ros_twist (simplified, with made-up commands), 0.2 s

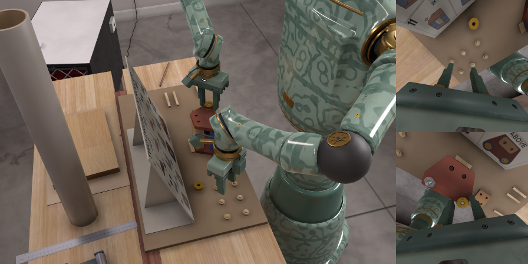R 355 -112 146, -1 0 -100, 64 -76 -1, 36. L 412 174 114, 0 1 -100, -82 -57 0, 40. Base. Camera 679 791 959, -21 -68 -70, -94 33 -3

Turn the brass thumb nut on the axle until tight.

right_twist: {linear: {x: -0.001, y: 0.000, z: 0.000}, angular: {x: 0.00, y: 0.00, z: 0.02}}
right_gripper: {position: 0.001}
left_twist: {linear: {x: 0.000, y: 0.000, z: 0.000}, angular: {x: 0.00, y: 0.00, z: 0.00}}
left_gripper: {position: 0.040}
cmd_vel: {linear: {x: 0.000, y: 0.000}, angular: {z: 0.00}}
